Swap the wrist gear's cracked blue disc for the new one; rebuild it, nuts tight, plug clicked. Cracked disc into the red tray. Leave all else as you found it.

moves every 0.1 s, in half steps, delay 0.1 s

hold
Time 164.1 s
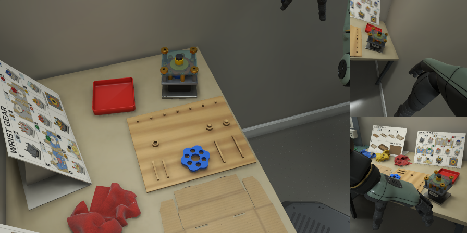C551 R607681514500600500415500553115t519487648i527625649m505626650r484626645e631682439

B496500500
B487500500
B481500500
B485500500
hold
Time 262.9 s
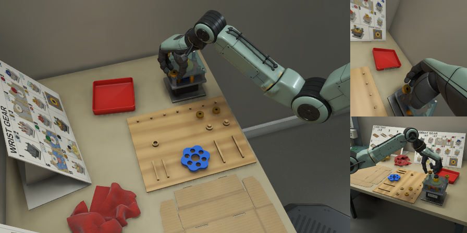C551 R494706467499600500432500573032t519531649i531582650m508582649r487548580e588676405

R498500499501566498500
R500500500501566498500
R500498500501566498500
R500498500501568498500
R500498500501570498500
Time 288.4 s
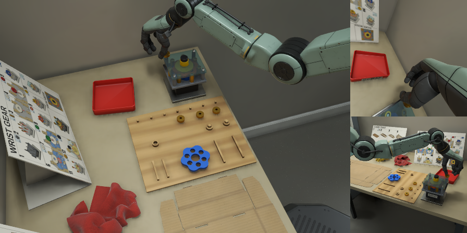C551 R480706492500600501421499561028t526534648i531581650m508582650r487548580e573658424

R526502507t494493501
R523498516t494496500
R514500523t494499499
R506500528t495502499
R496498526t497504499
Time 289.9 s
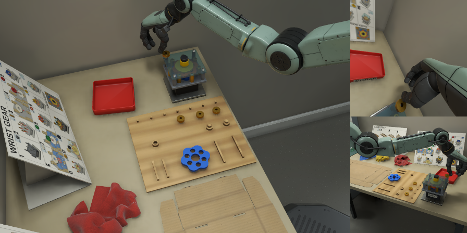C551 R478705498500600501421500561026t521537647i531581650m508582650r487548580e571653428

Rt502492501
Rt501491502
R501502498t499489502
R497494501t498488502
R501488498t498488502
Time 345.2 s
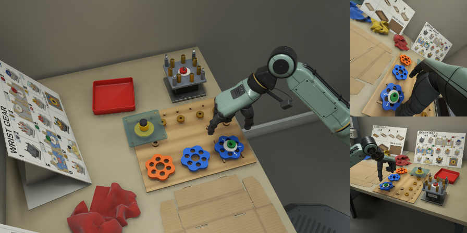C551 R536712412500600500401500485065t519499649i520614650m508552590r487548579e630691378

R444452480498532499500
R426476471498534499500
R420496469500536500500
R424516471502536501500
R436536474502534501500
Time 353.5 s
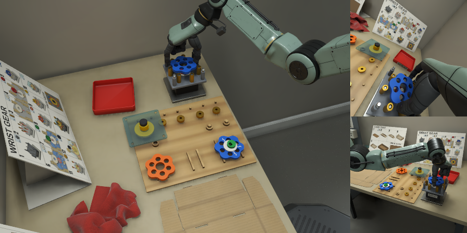C551 R501711486499600497400499493052t520508649i520604650m508554576r487552567e587664429

R497504501
R498506499
hold
R501502498
hold
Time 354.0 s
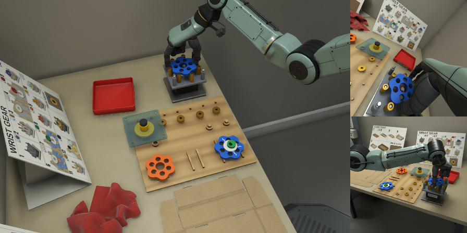C551 R501712486499600497400499493052t520508649i520604650m508554576r487552567e587664429

hold
R500506500
R500514500
R500516500
R500512500
R498506499
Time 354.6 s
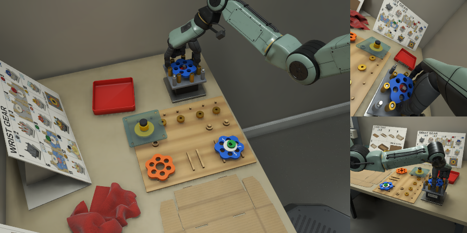C551 R501715486499600497400499493052t520508649i520604650m508554576r487552567e587664429

hold
R501502498
hold
hold
R502502501
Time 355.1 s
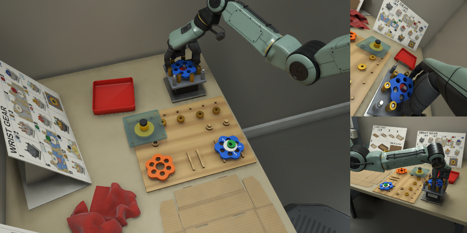C551 R501716485499600497400499493052t520508649i520604650m508554576r487552567e587665429

hold
hold
R499502502
hold
R497500501
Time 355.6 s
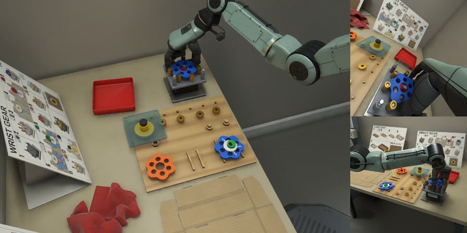C551 R501716486499600497400499493052t520508649i520604650m508554576r487552567e587665429

R497498498
hold
R499500497
R502500497
R503500499
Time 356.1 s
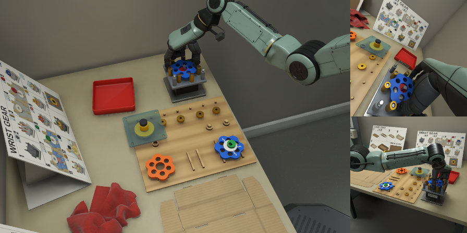C551 R501716485499600497400499493052t520508649i520604650m508554576r487552567e587665429

R502502501
R499504502
hold
hold
hold
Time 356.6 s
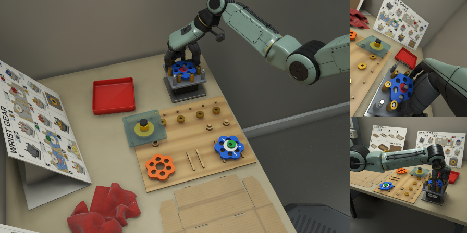C551 R501717486499600497400499493052t520508649i520604650m508554576r487552567e587665429

R500502500
R500506500
R500506500
hold
hold
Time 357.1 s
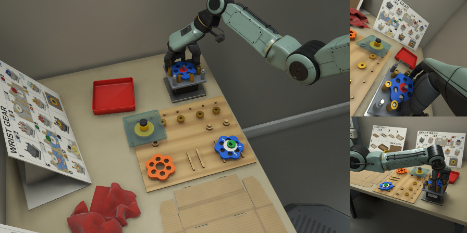C551 R501718486499600497400499493052t520508649i520604650m508554576r487552567e587665429

Rt502521499i501480499
Rt501500500i500499500
Rt500499500i500501500
hold
Rt499500500i501500500
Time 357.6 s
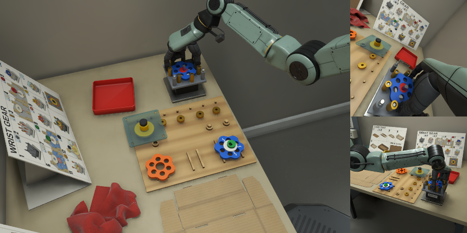C551 R501718486499600497400499493055t521506649i520606650m508554576r487552567e587664429

Rt500499500i500501500
Rt500495500i500504500m500500501r500500501
Rt499491500i499509500m500499506r500498506
Rt499488499i499510500m500500507r500497508
Rt499491499i500505500m500500507r500497508
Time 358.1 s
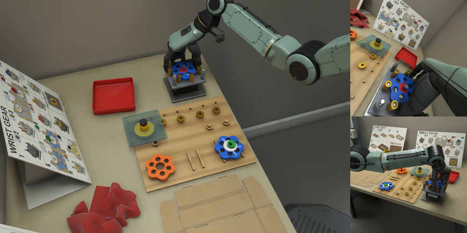C551 R501718486499600497400499493065t520499649i520614650m508553580r487550571e587665429

Rt500498500m500500507r500499506
Rt500502500i500499500m500499506r500500504
Rr500500503
Rt500502500
Rm500500501
hold
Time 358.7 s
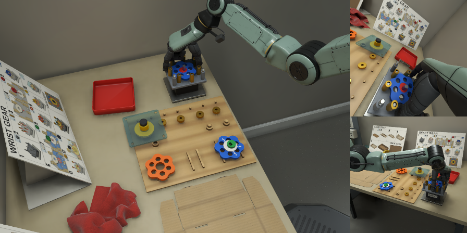C551 R501718486499600497400499493069t520496649i520616650m508552589r487548580e587665429

hold
R500492500501500498500
R500484500504500498500
R500472500
R501460498503500499500
R500446500
R500444500
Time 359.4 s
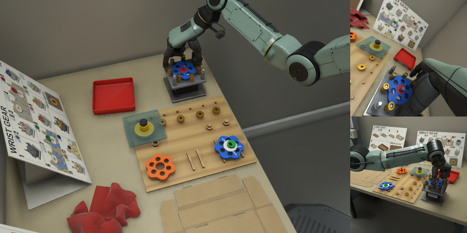C551 R501712486500600500400500493069t520496649i520616650m508552590r487548580e587665428

R500462500
hold
hold
hold
hold
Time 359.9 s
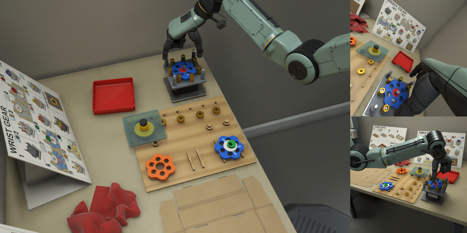C551 R501704486500600500400500493069t520496649i520616650m508552590r487548580e586664429

Rt500499500i500501500
Rt500496500i500504499
Rt500493500i500507499
Rt500493499i500507498
Rt500495499
hold
Ri500501500
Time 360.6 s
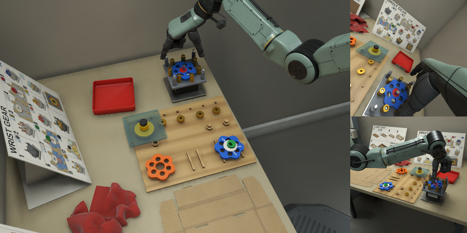C551 R501704486500600500400500493081t520488648i519624648m508552590r487548580e586664429

hold
hold
hold
R504500493i500497501
R519500462500494500500t500504501i500491502
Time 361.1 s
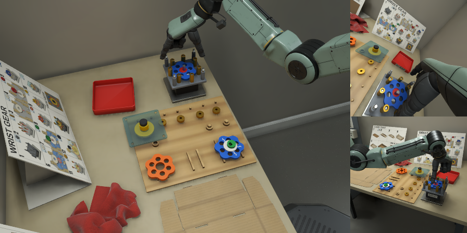C551 R501704485500600500400500493083t519487647i519625648m508552590r487548580e586664429

R535500428500490500500t500507501i500488501
R545500413500488500500t500510501i500488501
R546500411500488500500t500510500i500490500
R545502413498488499500t500510500i500490500
R545502413497486498500t500511500i500489495
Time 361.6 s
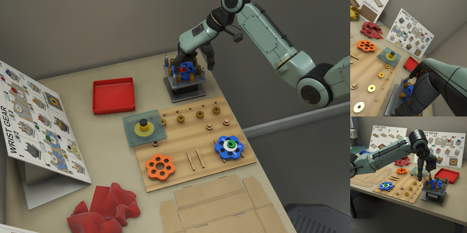C551 R511704465499600501401499484062t520499649i519608650m508552590r487548580e595675417

R547500414497486498500t500510499i500489489
R545500413498488499500t500510496i502491485
R545502413499488497500t500511488i502492485
R545502413499486497500t502511482i502491491
R545502413498486499500t502509484i501496496
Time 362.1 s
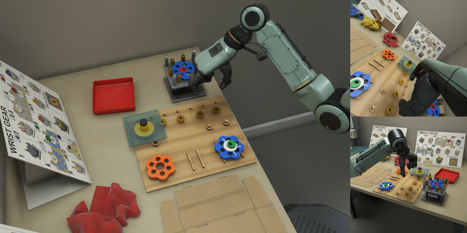C551 R524704442499600501404500472035t520517641i522590632m508552590r487548580e606684402

R545500413497488498500t501508491i500497499
R545500413497488498500t500504497i500496500
R544504414498486499500
R540524424498486499500
R532544440498488499500t500502500
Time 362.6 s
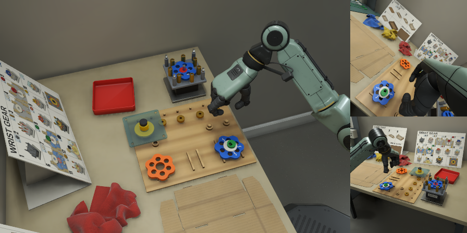C551 R536705418499600501408500461023t522526629i523583631m508552590r487548580e618689388

R519562465498490499500t500501500i500499500
R506572487498492499500t501503500i501497499m500500498r500500498
R500572500498494499500i500501500m499500500r500500501
R500562500500496500500t500502500i500501500m500500501r500500501
R500542500m500500501r500500501
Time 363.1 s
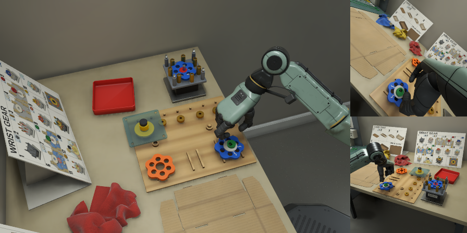C551 R539722412501600500411500453019t523529629i523582630m507552589r487548579e628690380

R500522500
R502508501500498500500
hold
R500500500
hold
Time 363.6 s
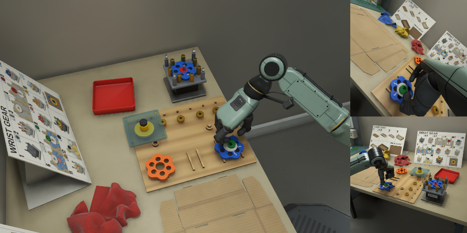C551 R539727412500600500412500452019t522529629i523583630m508552590r487548580e629690379

hold
R500522500
R498544499500498500500
R498544499
R500530500
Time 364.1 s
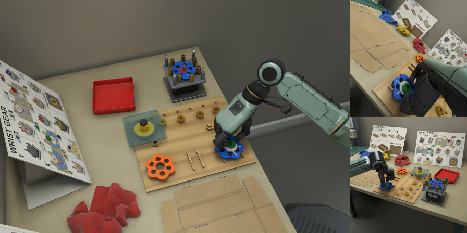C551 R539733411501600500413500451019t522529629i523583630m508552590r487548580e629691379

R502514501
hold
R500502500
hold
R500502500
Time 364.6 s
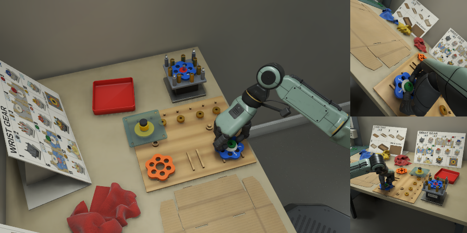C551 R539736412500600500413500451019t522529629i523582630m508552590r487548580e630691378

Rt500502500i500499501
Rt500505500i500496501
hold
Rt500504500i500496501
Ri500496500
Rt500498500i500499500
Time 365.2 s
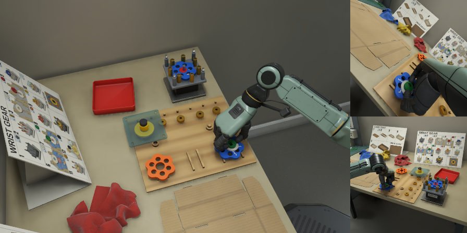C551 R539735412500600500413500451012t522534629i523578630m508552590r487548580e630691378

Rt500500499i500498499m500500498r500500498
Rm500500496r500500496
Rt501504499i501497500
Ri500497500m500500496r500500496
Rm500500496r500500497
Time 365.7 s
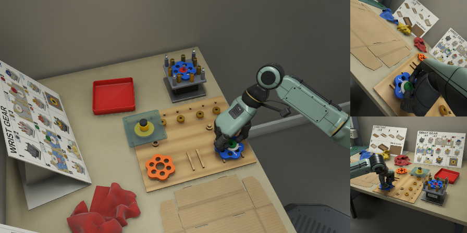C551 R539736412500600500413500451012t522534628i524577630m508552586r487548576e630691378

Rt500503499i500497499m500500496r500500497
Rt500503499m500500496r500501497
Rm500500496r500501497
hold
Rm500501498r500501498
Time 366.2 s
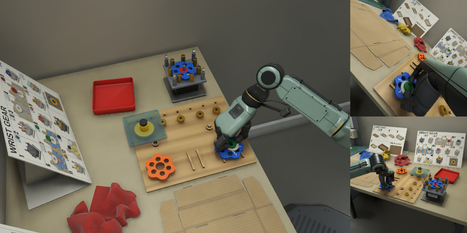C551 R539736412500600500413500451011t523534628i523577630m508553579r487549571e630691378

hold
hold
R494480501
R483462504500502500500
R448470515500510500500t500501499m500500501
R414490524500518500500i500498500m500500502r500500501
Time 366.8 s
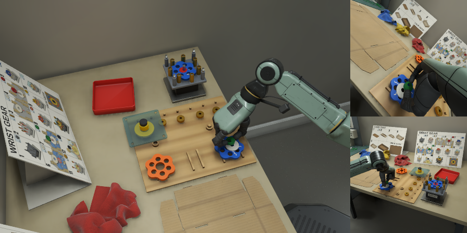C551 R536731412500600500412500453011t523534629i523577630m508553578r487550570e628690379

R396498527500520500500m500499503r500500502
R397502526499520502500r500500503
R414518522501518503500i501497499
R436538517501514503500t500502499i501496498
R466548509501508503500m500501499r500500499
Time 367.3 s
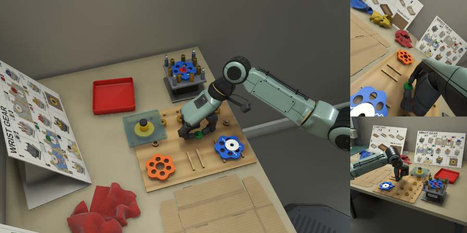C551 R511733419501600499405501469011t523534628i523577631m508552581r487550572e612688389

R488546504t500503499i501495498r500500498
R500530500m500501498
Rr500501498
Rt500502499i500496499
Ri500497500m500499500r499500500
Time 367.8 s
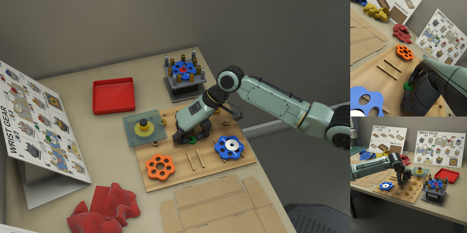C551 R508741420500600500404500471011t523534629i524577630m508554579r487551570e609687390

Rt500501500i500498500m500499501r500499501
Ri500499500m500500501r500500501
R500502500t500499500i501500500m500501500r501500500
Ri500501500
Rt500499500
Rt500499500i500502500
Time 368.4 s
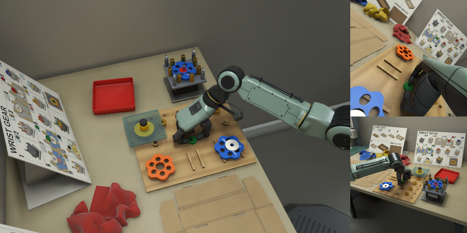C551 R508741420500600500404500471013t523533629i524577630m508554579r487551570e610687390

Rt500496500i500504500
Rt500495500i499505500
Ri499505500
Rt500499500i499504500
hold
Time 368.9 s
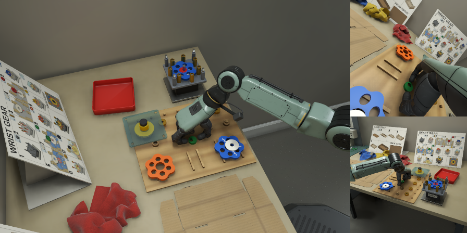C551 R508741420500600500404500471020t523528629i523582630m508554579r487550570e610687390

Ri500502501
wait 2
R500468500500498500500t500496500i499507501m500499504r500499504
R506438499500494500500t499493500i498510500m500499506r500499506
R523436493500488500500i499506500m500500507r499499506
R543452487501482498500t500497500i500501500m500500506r499499505
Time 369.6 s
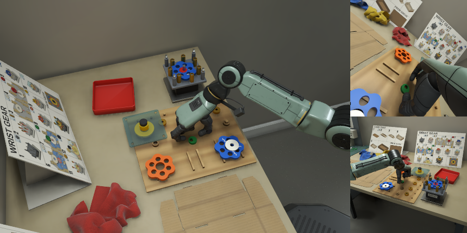C551 R509734420500600500405499469027t522525629i522589631m508553583r487549574e609687390

R561474481501478498500i500498500
R569492479498474499500r500499502
R574500480498474499500m500500501
R572500479498474499500r500500501
R567502480499476497500
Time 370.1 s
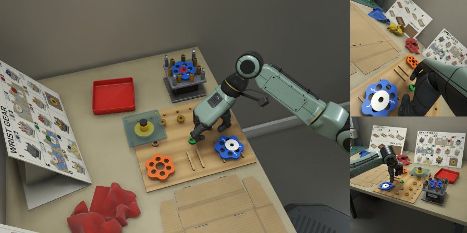C551 R525728415499600500413499450030t522522629i522590630m508553589r486548579e618689386

R558502482499478497500
R541502488499486497500
R522500495499492497500
R508500498
hold
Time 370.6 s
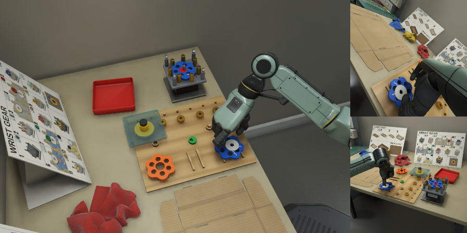C551 R538728411500600500422500437030t522522629i522590630m508553589r486548580e624690383

hold
hold
R508514503
R512530503
R508536503
